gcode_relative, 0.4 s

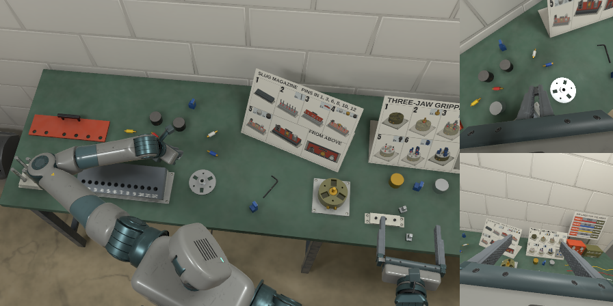R 429 -438 535, 92 25 -31, 27 -96 3, 128. L 474 365 146, 42 -7 -91, -17 -99 0, 11. Base. Camera -92 -252 1846, 35 23 -91, 46 -89 -5

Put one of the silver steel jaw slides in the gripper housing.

T1 G91 G1 X0.1 Y-0.3 Z-0.1
T2 G91 G1 X20.6 Y-95.2 Z3.4 A0.3 B0.4 C-5.4 S0.1
